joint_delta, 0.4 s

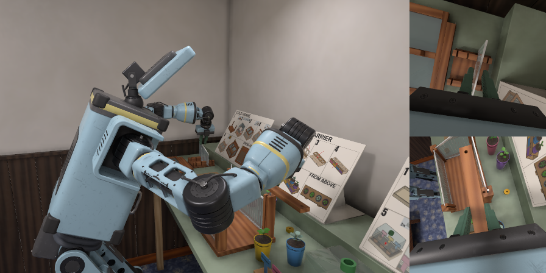R joints 87 74 -42 98 -66 97 -60, 451 -388 238, 3 52 -86, 100 -5 0, 29. L joints 120 51 -101 62 -105 89 100, 598 547 139, 1 37 -93, 100 -2 0, 19. Torso joints 425. Base. Camera -53 -1082 580, 37 90 -22, 93 -38 0

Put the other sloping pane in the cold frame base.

R500500500500500500500472 L490500500500498490503500 B500500500
